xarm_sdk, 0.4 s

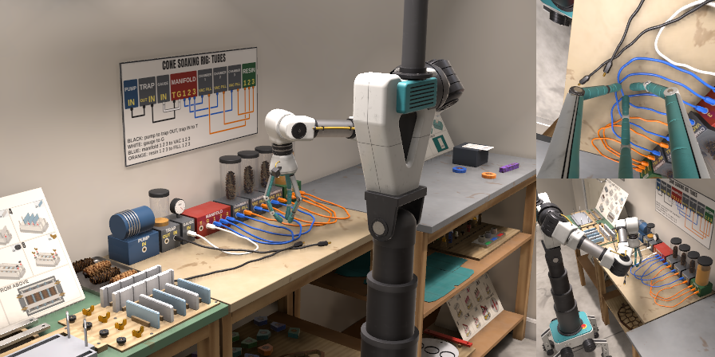R 479 -167 929, 0 -7 -100, 100 -8 0, 18, tips 0 -15 200, 14 8 200, -13 8 199. Base. Camera -891 1451 1634, 64 -72 -26, -75 -66 0
arm.set_servo_cartesian([478.6, -166.6, 929.1, 179.9, 4.2, 85.5])
arm.set_gripper_position(88)
arm.move_thumb(0.0, -15.4, 199.6)
arm.move_index(13.5, 7.6, 199.6)
arm.move_middle(-13.4, 7.8, 199.3)
base.move(0.0, 0.0, 0.0)

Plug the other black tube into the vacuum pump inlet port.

arm.set_servo_cartesian([468.1, -137.6, 928.9, 180.1, 4.2, 92.5])
arm.move_thumb(0.0, -15.5, 199.6)
arm.move_index(13.2, 7.7, 199.2)
arm.move_middle(-13.5, 7.8, 199.2)
base.move(-0.1, -0.1, 0.0)
